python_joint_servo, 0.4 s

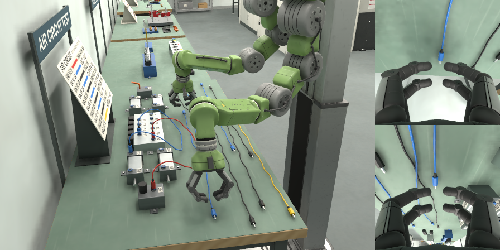R joints -5 -36 74 66 26 -130 46, 418 -258 50, 1 -35 -94, 100 1 0, 20, tips 18 -18 130, 18 18 131, -18 18 131, -18 -18 131. L joints 30 -12 60 57 22 -117 7, 443 493 57, 0 33 -94, -100 -1 0, 20, tips 18 18 130, 18 -18 131, -18 -18 131, -18 18 131. Torso joints 763. Base. Camera 613 1318 709, -12 -89 -44, -99 15 -4
right.servo_j([-0.083, -0.636, 1.289, 1.144, 0.449, -2.269, 0.809])
right.gripper.move(0.020)
right.move_thumb(0.018, -0.018, 0.130)
right.move_index(0.018, 0.018, 0.131)
right.move_middle(-0.018, 0.018, 0.131)
right.move_ring(-0.018, -0.018, 0.131)
left.servo_j([0.528, -0.208, 1.051, 0.994, 0.387, -2.035, 0.115])
left.gripper.move(0.020)
left.move_thumb(0.018, 0.018, 0.130)
left.move_index(0.018, -0.018, 0.131)
left.move_middle(-0.018, -0.018, 0.131)
left.move_ring(-0.018, 0.018, 0.131)
torso.move(0.763)
base.move(0.000, 0.000, 0.000)

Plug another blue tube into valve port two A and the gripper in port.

right.servo_j([-0.086, -0.651, 1.283, 1.158, 0.422, -2.265, 0.800])
right.move_thumb(0.018, -0.017, 0.130)
left.servo_j([0.538, -0.208, 0.999, 1.028, 0.326, -1.981, 0.065])
left.move_thumb(0.019, 0.018, 0.130)
left.move_ring(-0.018, 0.017, 0.131)
